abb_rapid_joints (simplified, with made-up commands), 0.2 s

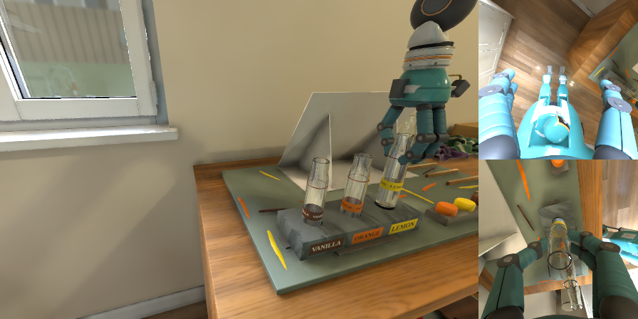R joints 31 138 -65 123 -57 44 32, 195 -537 171, -2 1 -100, -76 65 2, 26, tips 0 -22 145, 12 21 146, -12 22 147. L joints 122 32 -67 72 -69 107 -19, 440 -21 428, 1 0 -100, 0 -100 0, 126, tips 0 75 145, 12 -74 147, -12 -74 147. Torso joints 479. Base. Head -46 21. Camera 173 -67 292, 65 -67 -36, -72 -70 0
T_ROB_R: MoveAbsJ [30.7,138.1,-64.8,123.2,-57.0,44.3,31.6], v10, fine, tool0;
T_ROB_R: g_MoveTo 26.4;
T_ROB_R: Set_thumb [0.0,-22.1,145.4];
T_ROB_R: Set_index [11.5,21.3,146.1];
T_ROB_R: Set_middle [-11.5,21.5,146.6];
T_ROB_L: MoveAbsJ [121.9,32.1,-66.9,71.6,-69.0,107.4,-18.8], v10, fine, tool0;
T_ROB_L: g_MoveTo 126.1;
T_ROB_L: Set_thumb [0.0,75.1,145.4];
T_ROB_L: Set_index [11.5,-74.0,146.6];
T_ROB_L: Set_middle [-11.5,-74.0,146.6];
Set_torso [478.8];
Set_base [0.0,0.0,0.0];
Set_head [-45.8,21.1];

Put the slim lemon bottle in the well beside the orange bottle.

T_ROB_R: MoveAbsJ [30.1,137.5,-64.8,123.2,-57.6,43.6,32.1], v30, fine, tool0;
T_ROB_R: g_MoveTo 11.7;
T_ROB_R: Set_thumb [0.0,-5.9,139.7];
T_ROB_R: Set_index [11.5,9.9,142.7];
T_ROB_R: Set_middle [-11.5,7.8,141.9];
Set_base [-0.1,-0.2,0.0];
Set_head [-45.7,21.0];
